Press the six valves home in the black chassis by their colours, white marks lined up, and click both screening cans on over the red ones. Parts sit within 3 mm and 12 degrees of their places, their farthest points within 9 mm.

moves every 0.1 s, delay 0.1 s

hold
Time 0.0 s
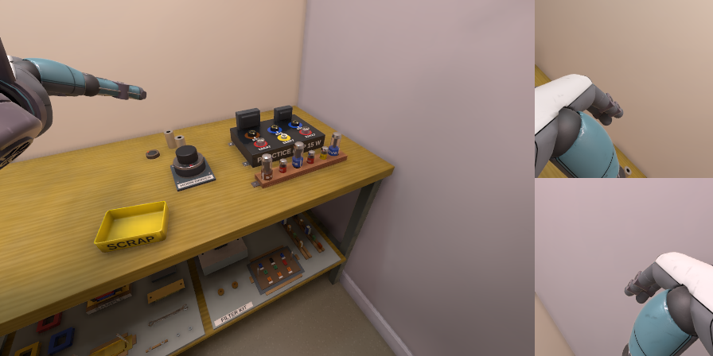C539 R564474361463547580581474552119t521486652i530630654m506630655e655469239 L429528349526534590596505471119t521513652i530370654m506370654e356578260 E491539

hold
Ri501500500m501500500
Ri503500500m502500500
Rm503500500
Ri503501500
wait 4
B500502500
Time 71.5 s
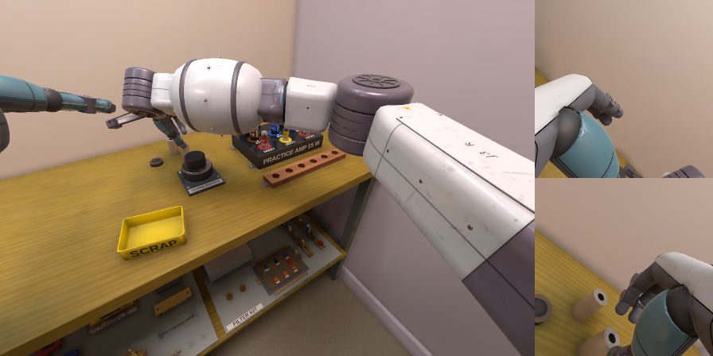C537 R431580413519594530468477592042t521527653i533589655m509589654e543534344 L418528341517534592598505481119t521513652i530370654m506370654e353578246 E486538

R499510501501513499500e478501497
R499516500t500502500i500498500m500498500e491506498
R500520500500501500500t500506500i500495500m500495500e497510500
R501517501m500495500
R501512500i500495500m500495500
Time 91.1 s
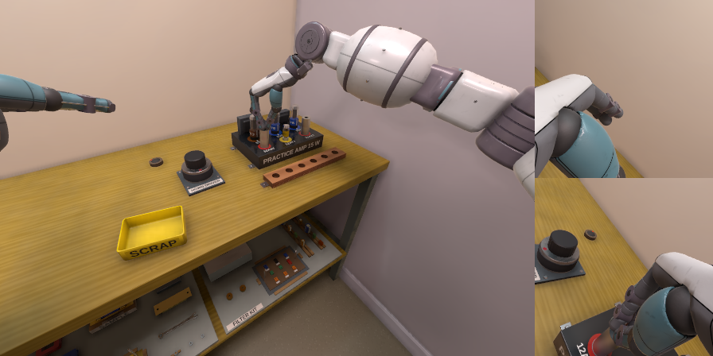C537 R500569414496600502406495534000t522552652i533563655m509564653e609537333 L418528341517534592598505481119t521513652i530370654m506370654e353578246 E486538

R500514501t504529486i496486493m499489493
R499517502t504527487i496487494m498489494
R498517502
Rt503527487i495487494
hold
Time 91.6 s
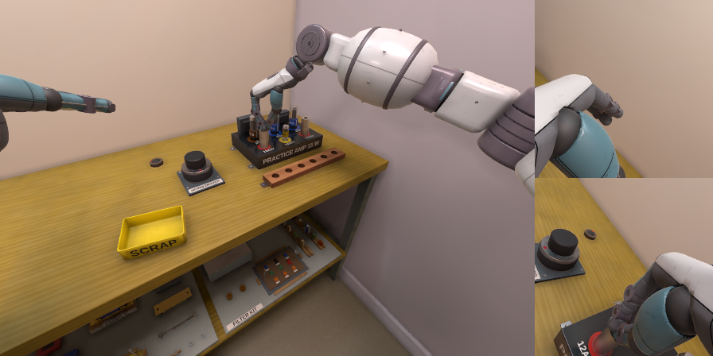C537 R500569414495600502406495535000t522554652i535562654m509562652e610537334 L418528341517534592598505481119t521513652i530370654m506370654e353578247 E486538

hold
R498500502
R498482502500500500500t504526488i497487494m499490495
R500464497503500502500t501506498i501504501m500508501e505485497
R505454488506500503500t500468505i503534505m502542506e516483491
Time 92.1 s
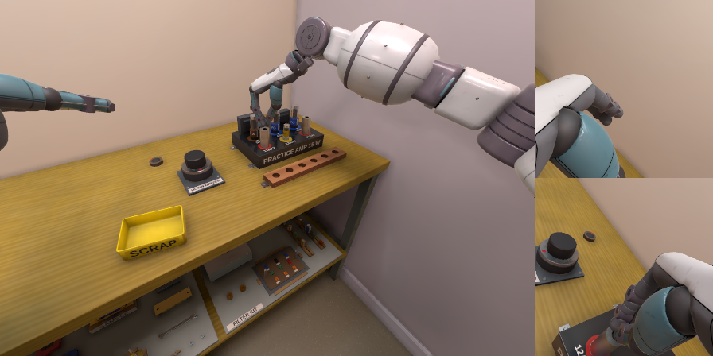C537 R500563413495600503406494534000t522555651i533565655m509564653e610534332 L418528341517535592598504481119t521513652i530370654m506370654e354578245 E486538

R511454477508501504500t498441503i504556502m503557504e527486485
R514460470508501504500t500438500i501549499m500555499e534491480
R517468464508500505500t501459495i497532495e538494476
R519478459508499504500t501481496i497516496m498514497e541499472
R518486460507500504500e538500472
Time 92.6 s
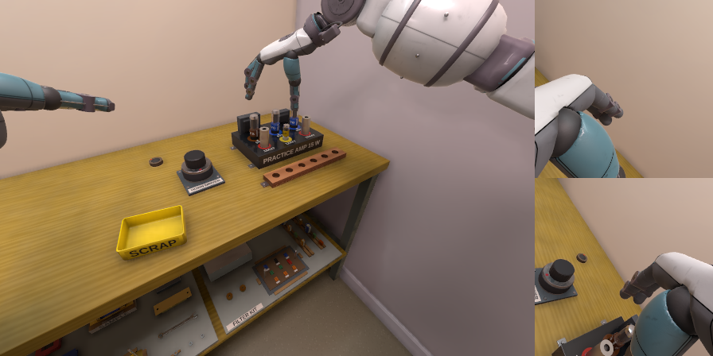C537 R506545400488598517407483534114t522491653i534624655m509628655e623529325 L418528341517534592598504480119t521513652i530370654m506370654e354578246 E486538

R515492465505500503500
R511496474503500502500
R508499483
R504501492500499501500
hold
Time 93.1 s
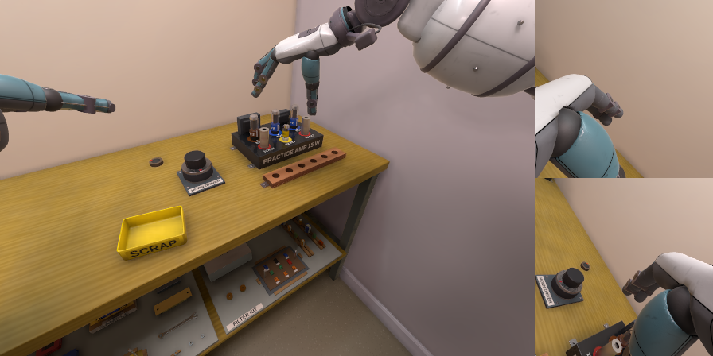C537 R512541386484596525408476532119t521486652i534629654m509630654e639530314 L418528341517534592598505481119t521513652i530370654m506370654e353578246 E486538

hold
R499500500
hold
hold
hold
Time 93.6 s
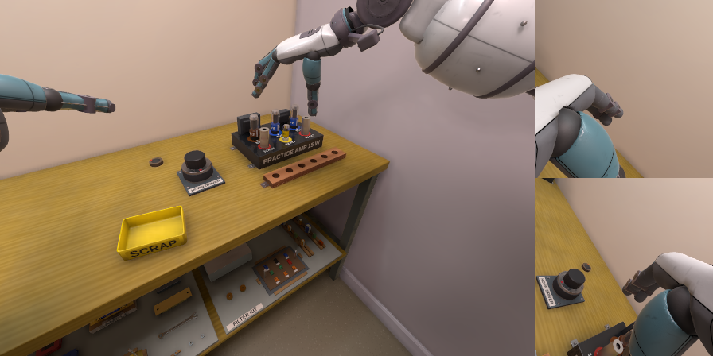C537 R512541386484596524408476532119t521486652i534629654m509630654e639530314 L418528341517534592598505481119t521513652i530370654m506370654e354578246 E486538

hold
hold
hold
hold
hold
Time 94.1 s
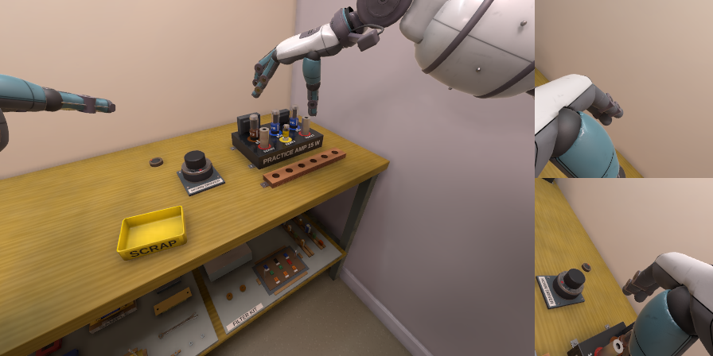C537 R512541386484596524408476532119t521486652i534629654m509630654e639530314 L418528341517534592598505481119t521513652i530370654m506370654e354578246 E486538

done
